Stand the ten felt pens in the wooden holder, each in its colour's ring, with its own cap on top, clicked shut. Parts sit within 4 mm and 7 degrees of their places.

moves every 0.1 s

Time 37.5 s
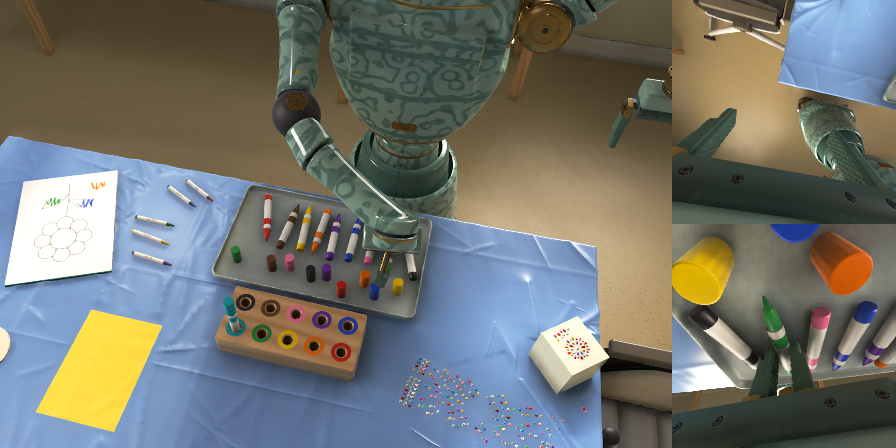C554 R527762421503590544400500507015e480697452 L634693425500600501403500523110e658624493

hold
hold
R498495498496501501500
R494487495488501502500
R486479489482501503500
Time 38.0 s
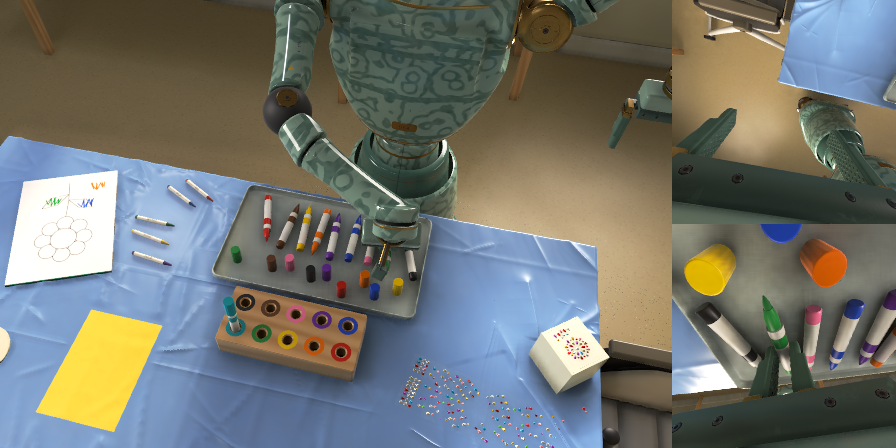C554 R526758420501594534400499508014e476695451 L634693425500600501403499523110e658624493

R478475482480502503500
R473476476481502502500
R471478473481501503500
R469480472480501503500
R469481472480502503500
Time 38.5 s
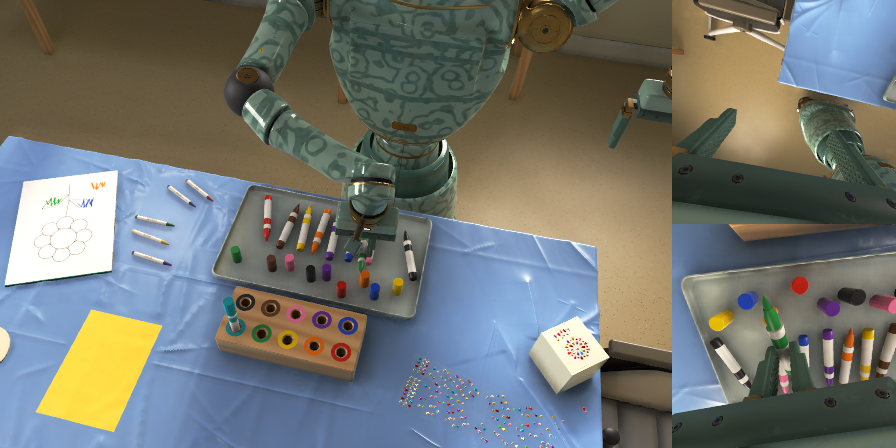C554 R511747407497600499401497512014e459685453 L634693425500600501403499523110e658624493

R468483472480502503500
R468484471480502504500
R468486471480502503500
R468486471480502503500
R467487470479501503500
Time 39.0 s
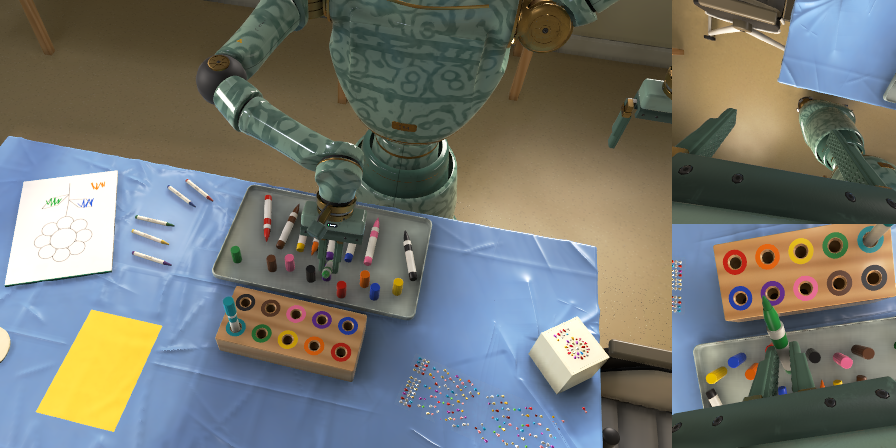C554 R494739391491593464401497517014e446683459 L634693425500600501403500523110e658625493

R467487470479501503500
R467489471480501503500
R467490470480502503500
R467492470479502504500
R466494470479502504500
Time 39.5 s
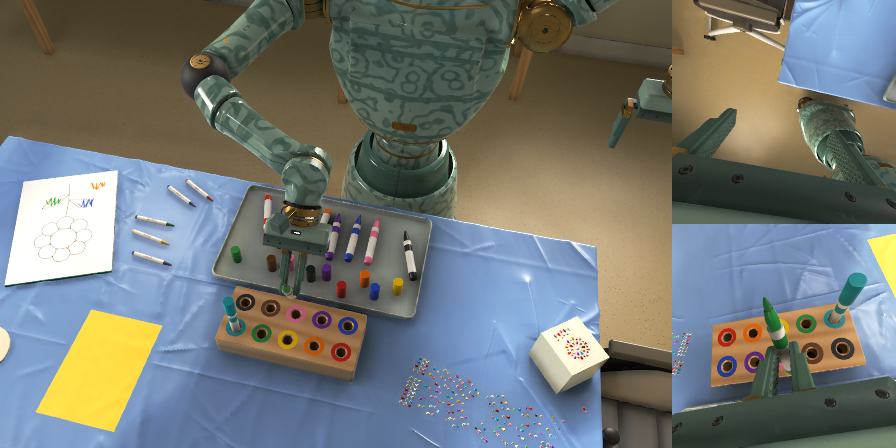C554 R477734376484573434402497521014e437687465 L634693425500600501403500523110e658624493

R468497472479502503500
R472501475480502503500e492515509
R480506481481501503500e495517507
R487509489483501503500e498519506
R494509496488501502500
